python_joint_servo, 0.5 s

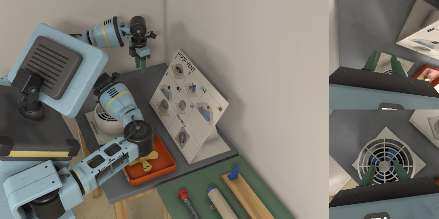R joints 123 -6 -85 88 -105 75 -134, 463 190 96, 28 34 -90, 77 -64 -1, 53. L joints 134 30 -90 54 -84 103 -154, 651 294 170, 0 0 -100, 2 -100 0, 40. Torso joints 366. Base. Camera 46 -972 1118, 38 66 -65, 86 -50 -1
right.servo_j([2.150, -0.102, -1.490, 1.541, -1.833, 1.317, -2.343])
right.gripper.move(0.053)
left.servo_j([2.331, 0.519, -1.564, 0.935, -1.474, 1.794, -2.696])
left.gripper.move(0.040)
torso.move(0.366)
base.move(0.000, 0.000, 0.000)

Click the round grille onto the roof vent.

right.servo_j([2.255, -0.032, -1.379, 1.608, -1.717, 1.420, -2.351])
right.gripper.move(0.067)
left.servo_j([2.330, 0.517, -1.564, 0.933, -1.474, 1.794, -2.696])
